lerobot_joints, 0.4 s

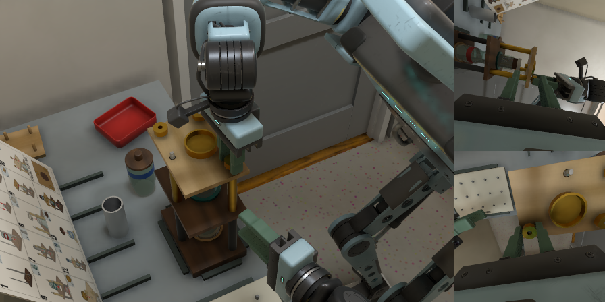R joints 153 15 -97 83 119 -94 61, 511 -40 297, 0 0 -100, 10 -99 0, 26. L joints 90 51 -55 112 132 -28 34, 536 71 265, 24 -97 0, -1 0 100, 36. Torso joints 312. Camera 793 544 1066, -28 -59 -75, -90 44 -1
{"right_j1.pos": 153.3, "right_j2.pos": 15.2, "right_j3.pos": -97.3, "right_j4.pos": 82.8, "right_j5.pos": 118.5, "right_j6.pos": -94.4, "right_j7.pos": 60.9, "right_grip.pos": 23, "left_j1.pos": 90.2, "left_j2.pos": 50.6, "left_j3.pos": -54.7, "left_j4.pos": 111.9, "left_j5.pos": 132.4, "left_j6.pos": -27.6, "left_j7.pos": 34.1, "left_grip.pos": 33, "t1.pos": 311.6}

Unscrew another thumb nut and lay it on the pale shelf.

{"right_j1.pos": 148.3, "right_j2.pos": 15.6, "right_j3.pos": -90.3, "right_j4.pos": 82.6, "right_j5.pos": 113.3, "right_j6.pos": -99.5, "right_j7.pos": 9.6, "right_grip.pos": 14, "left_j1.pos": 90.1, "left_j2.pos": 50.5, "left_j3.pos": -54.7, "left_j4.pos": 111.9, "left_j5.pos": 132.3, "left_j6.pos": -27.6, "left_j7.pos": 34.0, "left_grip.pos": 33, "t1.pos": 311.9}
